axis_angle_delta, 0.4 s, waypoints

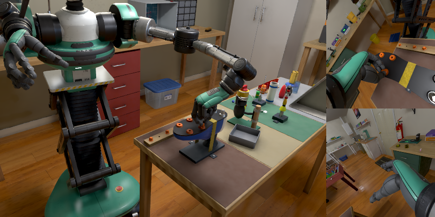R 527 -187 409, 63 56 -54, 70 -72 6, 96, tips 15 -12 123, 21 106 124, 4 106 125, -13 107 122, -28 104 102. L 564 275 172, 1 -2 -100, 41 91 -1, 3, tips 18 -38 123, 23 -57 124, 6 -55 124, -10 -40 62, -21 -39 56. Base. Camera 1136 -254 614, -75 47 -46, 51 86 5

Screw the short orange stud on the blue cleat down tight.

right position: 0.0 0.0 0.0
left position: -0.2 0.0 0.0; rotation: 0.33 0.24 0.91 3.1; gripper: 1.8; thumb: -0.3 0.9 0.1; index: 0.0 -0.7 0.1; middle: 0.0 -0.9 0.1; ring: 0.0 0.0 0.2; little: 0.0 0.0 0.2
base: 0.0 0.0 0.0
